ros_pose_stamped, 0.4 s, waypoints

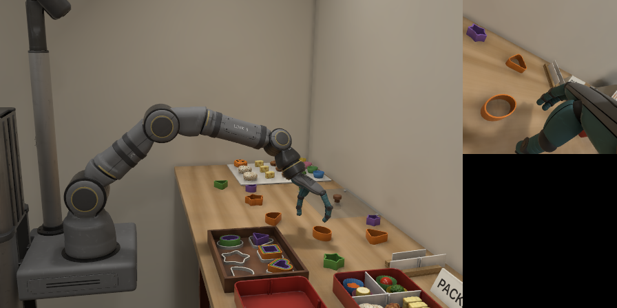R 646 -70 80, 0 0 -100, 75 -66 0, 62, tips 12 2 105, 18 76 106, 4 77 105. Base. Camera 198 -1232 547, 18 95 -24, 98 -19 1
pose: {position: {x: 0.6463, y: -0.0696, z: 0.0805}, orientation: {x: 0.911, y: 0.412, z: -0.002, w: 0.001}}
gripper: {position: 0.0622}
thumb: {thumb_x: 0.0122, thumb_y: 0.0019, thumb_z: 0.1048}
index: {index_x: 0.0180, index_y: 0.0764, index_z: 0.1057}
middle: {middle_x: 0.0036, middle_y: 0.0770, middle_z: 0.1055}
base: {forward: 0.0000, left: 0.0000, turn_left: 0.000}

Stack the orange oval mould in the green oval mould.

pose: {position: {x: 0.6856, y: -0.0445, z: 0.0635}, orientation: {x: 0.855, y: 0.519, z: 0.001, w: 0.001}}
thumb: {thumb_x: 0.0122, thumb_y: 0.0024, thumb_z: 0.1047}
index: {index_x: 0.0180, index_y: 0.0766, index_z: 0.1056}
middle: {middle_x: 0.0036, middle_y: 0.0772, middle_z: 0.1055}
